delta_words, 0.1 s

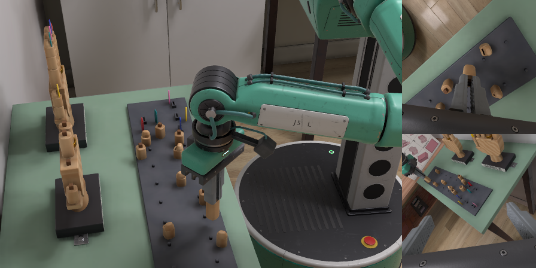R -66 526 1305, -24 55 -80, -80 36 49, 110. L 17 708 729, 0 100 0, -63 0 -77, 6. Base. Camera 787, 0 62 79, 100 0 0

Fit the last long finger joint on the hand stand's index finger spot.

R right 0 L left 11 up 43 away 1 cw 2 close 6
